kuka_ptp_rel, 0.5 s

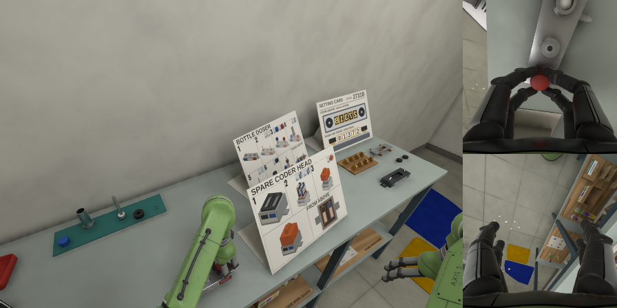R joints 40 -17 92 37 123 145 27, 403 -467 969, 0 0 -100, 57 82 0, 126, tips 18 -74 147, 18 74 147, -18 74 147, -18 -74 147. L joints -20 -15 66 63 62 -150 -50, 460 61 913, 0 0 -100, 67 74 0, 6, tips 19 11 145, 18 -11 146, -18 -10 145, -18 10 145. Torso joints 732. Base. Head 4 36. Camera 121 4 1594, 81 6 -59, 7 -100 0

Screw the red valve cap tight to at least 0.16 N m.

R: PTP_REL {A1 -0.02, A2 0.21, A3 -0.61, A4 0.66, A5 -0.45, A6 0.57, A7 -0.43}
L: PTP_REL {A1 0.06, A2 1.96, A3 -4.27, A4 3.70, A5 3.23, A6 -3.58, A7 -55.95}
L: GRIP(0.0)
